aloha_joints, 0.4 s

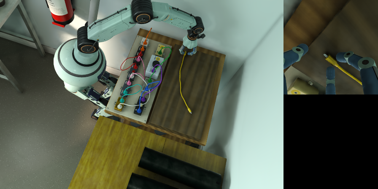R joints -25 34 76 -5 59 103, 519 242 850, 0 1 -100, 23 -97 -1, 49, tips 0 -56 147, 18 10 146, -18 10 147. Torso joints 156. Base. Camera 440 -784 2196, -7 43 -90, 95 31 8
[-0.428, 0.590, 1.334, -0.088, 1.032, 1.805, 0.35, 0.000, -0.056, 0.147, 0.018, 0.010, 0.146, -0.018, 0.010, 0.147, 0.156, 0.000, 0.000, 0.000]

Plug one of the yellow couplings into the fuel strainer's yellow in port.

[-0.381, 0.544, 1.361, -0.066, 1.048, 1.796, 0.35, 0.000, -0.056, 0.147, 0.018, 0.011, 0.147, -0.019, 0.010, 0.147, 0.156, 0.000, 0.000, 0.000]
